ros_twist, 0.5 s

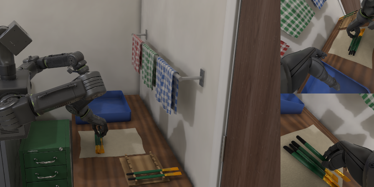R 437 39 49, 10 -1 -99, 99 -9 11, 5, tips 13 29 105, 20 47 105, 6 47 105, -9 35 49, -18 35 45. L 430 271 182, 0 0 -100, -82 57 0, 81, tips 13 10 103, 18 -89 104, 3 -90 105, -11 -90 102, -24 -88 86. Base. Camera 205 -1436 781, 26 91 -33, 96 -27 2

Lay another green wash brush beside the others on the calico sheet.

right_twist: {linear: {x: -0.006, y: 0.014, z: -0.026}, angular: {x: 0.00, y: 0.00, z: -0.07}}
right_gripper: {position: 0.000}
right_thumb: {thumb_x: 0.000, thumb_y: 0.000, thumb_z: 0.000}
right_index: {index_x: 0.000, index_y: 0.000, index_z: 0.000}
right_middle: {middle_x: 0.000, middle_y: 0.000, middle_z: 0.000}
right_ring: {ring_x: 0.000, ring_y: 0.000, ring_z: 0.000}
right_little: {little_x: 0.000, little_y: 0.000, little_z: 0.000}
left_twist: {linear: {x: 0.000, y: 0.000, z: 0.000}, angular: {x: 0.00, y: 0.00, z: 0.00}}
left_gripper: {position: 0.081}
left_thumb: {thumb_x: 0.000, thumb_y: 0.000, thumb_z: 0.000}
left_index: {index_x: 0.000, index_y: 0.000, index_z: 0.000}
left_middle: {middle_x: 0.000, middle_y: 0.000, middle_z: 0.000}
left_ring: {ring_x: 0.000, ring_y: 0.000, ring_z: 0.000}
left_little: {little_x: 0.000, little_y: 0.000, little_z: 0.000}
cmd_vel: {linear: {x: 0.000, y: 0.000}, angular: {z: 0.000}}
